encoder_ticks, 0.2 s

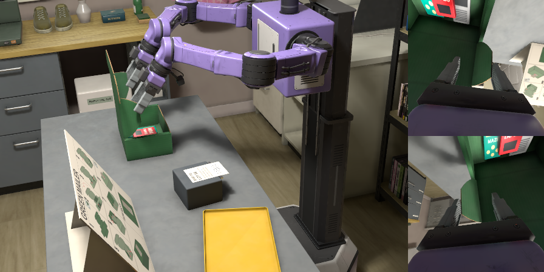R joints 94 36 92 101 -90 -96 98, 610 -106 195, 59 -3 -81, 3 100 -1, 70. L joints 103 37 81 101 -89 -84 92, 617 112 195, 60 -2 -80, 3 100 0, 71. Torso joints 727. Base. Camera 808 1725 923, -21 -86 -47, -96 27 -5
3118,2454,3094,3196,1019,953,3163,70,3223,2473,2969,3197,1032,1095,3090,71,727,0,0,2048

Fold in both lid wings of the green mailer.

3118,2452,3095,3194,1025,953,3164,70,3222,2473,2969,3197,1033,1096,3089,70,726,0,0,2048
